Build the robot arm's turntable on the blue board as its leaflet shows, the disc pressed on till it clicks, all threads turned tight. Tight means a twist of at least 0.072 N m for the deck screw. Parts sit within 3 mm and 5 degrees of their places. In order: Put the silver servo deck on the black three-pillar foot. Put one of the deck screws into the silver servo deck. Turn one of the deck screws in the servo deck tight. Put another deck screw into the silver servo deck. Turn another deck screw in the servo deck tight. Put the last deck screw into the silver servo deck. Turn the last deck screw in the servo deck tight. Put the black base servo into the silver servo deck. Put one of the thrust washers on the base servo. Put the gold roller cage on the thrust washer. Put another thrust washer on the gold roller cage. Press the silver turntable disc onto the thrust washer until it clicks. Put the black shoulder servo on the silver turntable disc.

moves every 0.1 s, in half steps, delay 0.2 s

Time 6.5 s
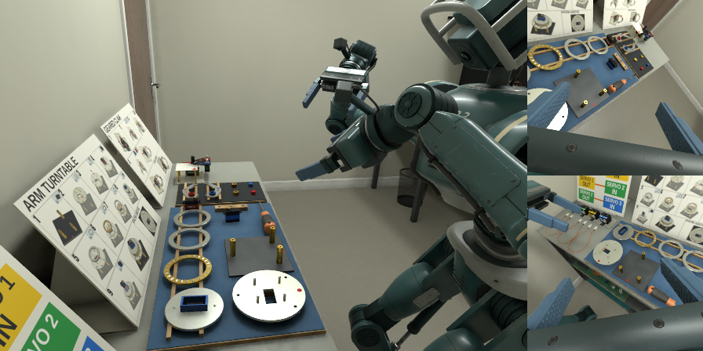C521 R540537458451556433418496557110e569563545 L527551403449554567560467572110e580552302

hold
B499498504
B498492513
B497483525
B496476536
B495471544
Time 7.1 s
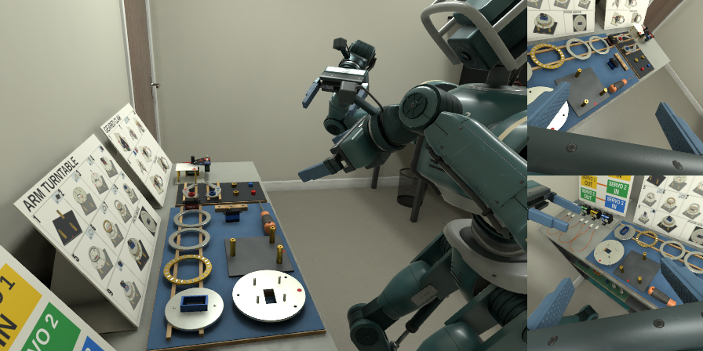C521 R540537457454556431416496554110e566563546 L529552403447554565558467575110e586552304

B494469547
B494470547
B495473542
B496479532
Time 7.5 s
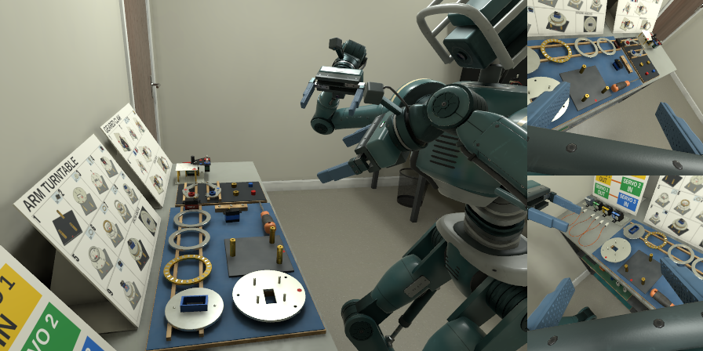C521 R540537458462556426410496543110e557563549 L536551403439554558548467581110e601552310

B497487521
B499495509
hold
hold
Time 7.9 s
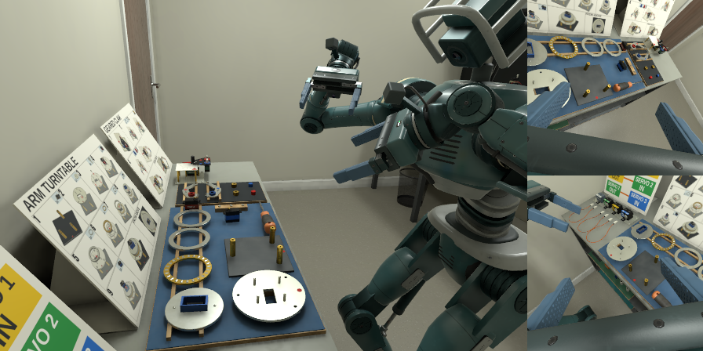C521 R540537459469556423406496535110e547563551 L540551403434554553541467585110e617552318

hold
hold
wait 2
R500504500 L500504500
R500516500e500518500 L500516500e500516500
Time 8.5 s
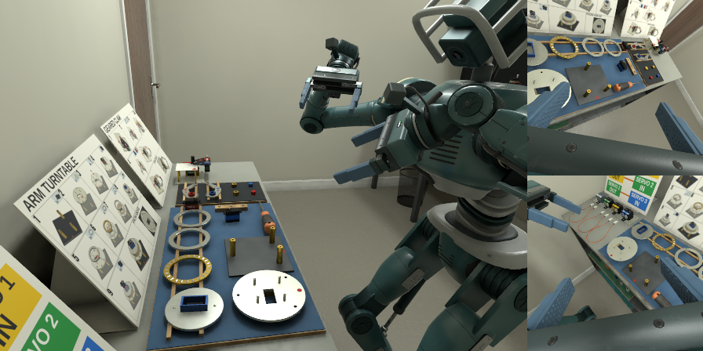C521 R540538458469556423406496535110e547563550 L540551403434554553541467585110e616552318

R500534500e500534500 L500534500e500534500
R500548500e501546502 L500548500e502544500
R500554500e505550503 L500554500e506546500
R500548500e503546503 L500548500e504542499
